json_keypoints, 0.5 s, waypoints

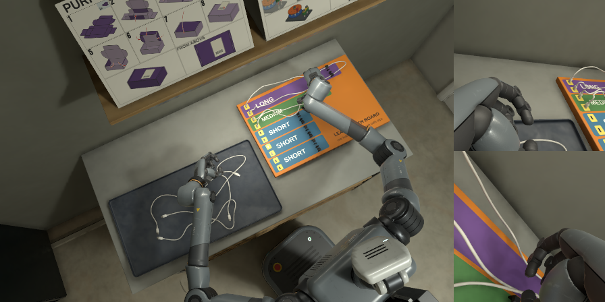R 659 -475 75, -13 -31 -94, 93 -37 -1, 7, tips 18 30 108, 25 62 109, 6 44 75, -13 41 67. L 630 69 117, -26 -72 -64, -97 19 17, 9, tips 18 -28 107, 26 -64 109, 6 -44 74, -13 -40 67. Base. Camera 286 218 1508, 25 -14 -96, -63 -77 -5
{"right": {"points": [674.6, -437.3, 187.8, 646.4, -469.6, 75.0, 671.0, -479.6, 74.8], "thumb": [17.6, 30.0, 107.6], "index": [25.4, 62.5, 109.0], "middle": [5.6, 43.6, 75.2], "ring": [-13.1, 40.5, 67.1]}, "left": {"points": [661.2, 156.2, 193.4, 616.2, 72.2, 119.1, 644.1, 66.6, 114.1], "thumb": [17.6, -28.5, 107.1], "index": [25.5, -64.0, 108.9], "middle": [5.6, -43.6, 74.3], "ring": [-13.1, -40.4, 66.6]}, "base": [0.0, 0.0, 0.000]}

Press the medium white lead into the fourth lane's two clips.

{"right": {"points": [676.3, -433.3, 167.8, 648.5, -465.4, 54.8, 673.1, -475.3, 54.7], "thumb": [17.5, 30.1, 107.6], "index": [25.3, 62.8, 108.8], "middle": [5.6, 44.0, 75.1], "ring": [-13.1, 40.5, 67.2]}, "left": {"points": [661.3, 156.1, 193.2, 616.3, 72.0, 119.0, 644.1, 66.5, 114.0], "thumb": [17.6, -28.7, 107.0], "index": [25.6, -64.0, 108.9], "middle": [5.6, -43.7, 74.0], "ring": [-13.2, -39.8, 66.1]}}
